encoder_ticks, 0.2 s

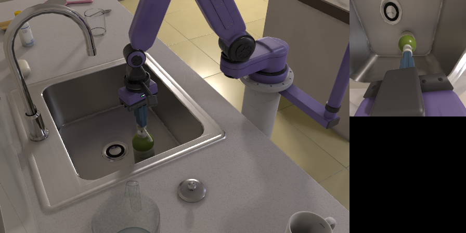R joints -2 12 24 131 0 25 70, 409 -47 186, -1 0 -100, -99 -17 1, 0. Camera 682 657 845, -36 -67 -65, -87 49 -1
2028,2188,2325,3537,2046,2333,2842,0

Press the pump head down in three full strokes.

2029,2188,2311,3537,2049,2346,2839,0
